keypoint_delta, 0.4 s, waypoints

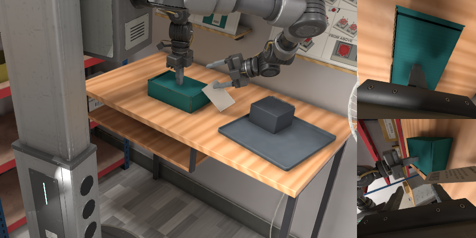R 157 627 1375, -86 41 31, 39 91 -14, 70. L 38 703 1479, 3 100 3, 62 -4 78, 0. Base. Camera 1584, 2 51 86, 100 -5 0

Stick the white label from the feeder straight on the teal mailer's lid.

R500490500501500500501500500 L500492500501500500501500500
